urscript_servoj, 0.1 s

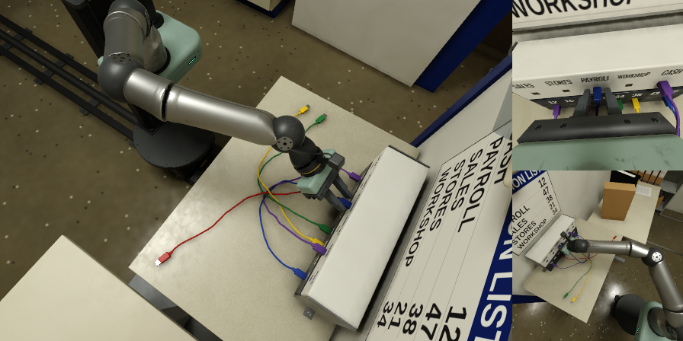R joints 47 67 75 71 89 -36 36, 839 -143 922, 80 -1 -60, -1 -100 0, 26. Torso joints 382. Base. Camera 758 -433 1569, -19 34 -92, 83 55 3
servoj([0.8143, 1.1685, 1.3087, 1.2361, 1.5473, -0.6300, 0.6273])
rq_move(195)
set_torso([0.382])
set_base([0.000, 0.000, 0.0000])

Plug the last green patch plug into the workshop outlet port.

servoj([0.8424, 1.1435, 1.3291, 1.2759, 1.5692, -0.6360, 0.6157])
rq_move(188)
